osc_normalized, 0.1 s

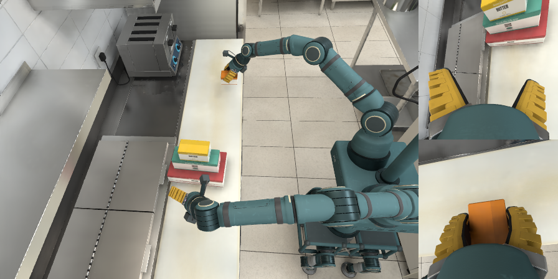R 690 -577 121, 60 0 -80, 0 -100 0, 57. L 781 201 274, 45 -56 -69, -82 6 -57, 87. Camera 610 573 1148, 11 -57 -81, -99 -8 -8

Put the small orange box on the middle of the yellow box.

[0.029, 0.113, 0.056, 0.000, 0.000, 0.000, -0.20, 0.000, 0.003, 0.000, 0.000, 0.000, 0.000, -1.00]
